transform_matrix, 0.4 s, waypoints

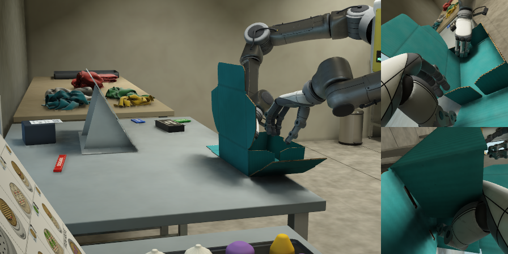R 637 -104 800, 72 1 -69, 8 99 9, 0, tips 19 49 130, 24 64 134, 7 62 133, -11 63 131. L 609 204 912, 24 -19 -95, -26 93 -26, 36, tips 14 -26 134, 25 -80 135, 6 -76 135, -12 -77 131. Base. Camera 1225 1448 1182, -27 -95 -18, -96 27 0
right matrix: -0.690 0.078 0.719 0.637 0.118 0.993 0.006 -0.104 -0.714 0.089 -0.695 0.800; gripper: 0.000; thumb: 0.019 0.049 0.130; index: 0.024 0.064 0.134; middle: 0.007 0.062 0.133; ring: -0.011 0.063 0.131
left matrix: -0.935 -0.264 0.239 0.609 -0.312 0.930 -0.194 0.204 -0.171 -0.256 -0.951 0.912; gripper: 0.036; thumb: 0.014 -0.026 0.134; index: 0.025 -0.080 0.135; middle: 0.006 -0.076 0.135; ring: -0.012 -0.077 0.131
base: 0.000 0.000 0.000

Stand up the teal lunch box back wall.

right matrix: -0.681 0.074 0.729 0.638 0.109 0.994 0.002 -0.106 -0.724 0.081 -0.685 0.788; thumb: 0.020 0.065 0.122; index: 0.022 0.052 0.130; middle: 0.007 0.060 0.132
left matrix: -0.896 -0.424 0.129 0.603 -0.439 0.809 -0.390 0.269 0.061 -0.407 -0.912 0.909; gripper: 0.049; thumb: 0.013 -0.019 0.134; index: 0.025 -0.086 0.135; middle: 0.006 -0.083 0.135; ring: -0.012 -0.083 0.131
